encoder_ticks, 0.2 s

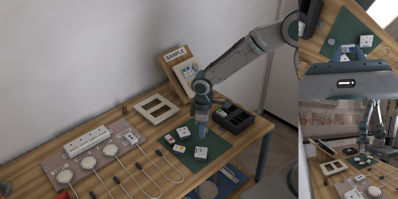R joints 2 20 29 121 -14 43 -10, 437 161 81, 0 0 -100, -72 69 0, 44. Torso joints 461. Base. Camera -208 698 886, 71 -35 -61, -51 -86 -9
2074,2273,2383,3425,1889,2532,1932,44,461,0,0,2048

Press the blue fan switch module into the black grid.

2081,2237,2337,3412,1940,2567,2069,33,461,0,0,2048
